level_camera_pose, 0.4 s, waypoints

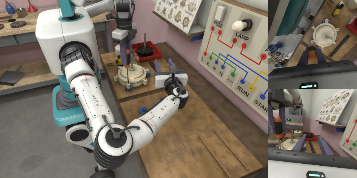R 129 440 675, -8 6 100, 100 -1 8, 56. L -45 441 697, 0 100 0, 48 0 88, 29. Base. Camera 649, -2 67 74, 100 2 0
R532610419492506600600499508056 L489610424500600500548500588029 B500500500

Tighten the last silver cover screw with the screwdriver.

L489609424501600500493500600000
